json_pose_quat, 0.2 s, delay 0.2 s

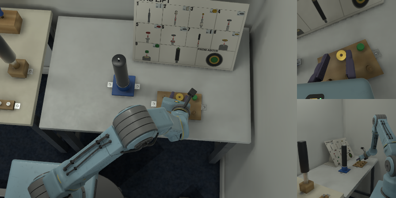R 469 -422 57, 80 -16 -59, -20 -98 -1, 44. Camera -12 -324 1415, 32 3 -95, 8 -100 0
{"arm": {"position": [0.469, -0.422, 0.057], "rotation": [0.043, 0.886, -0.090, 0.453], "gripper": 0.044}}

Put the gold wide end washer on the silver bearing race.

{"arm": {"position": [0.471, -0.422, 0.048], "rotation": [0.046, 0.884, -0.092, 0.455]}}
